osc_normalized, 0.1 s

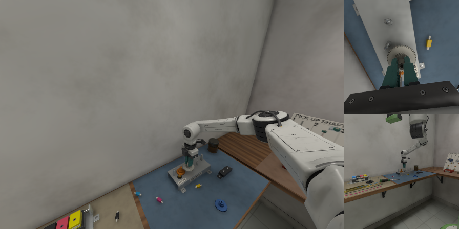R 703 -390 990, 0 0 -100, -90 43 0, 15. Base. Camera 493 117 1527, 51 -78 -37, -84 -55 0

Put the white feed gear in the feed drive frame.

[0.000, 0.000, -0.033, 0.000, 0.000, 0.000, 0.99, 0.000, 0.000, 0.000]
